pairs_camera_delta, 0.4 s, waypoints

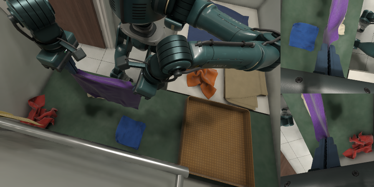R -237 -84 451, -9 40 91, -27 87 -41, 2. L -12 -19 440, -38 27 89, 28 -88 39, 2. Base. Camera 1530, 5 -36 -93

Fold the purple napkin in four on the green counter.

R: position x=-51 y=+5 z=+6 rotation rx=+1.4 ry=-5.4 rz=+1.6 grip=+3 | L: position x=-53 y=+1 z=+9 rotation rx=-0.2 ry=+0.5 rz=+2.3 grip=+3 | base forward=+0 left=+0 turn_left=+0.0
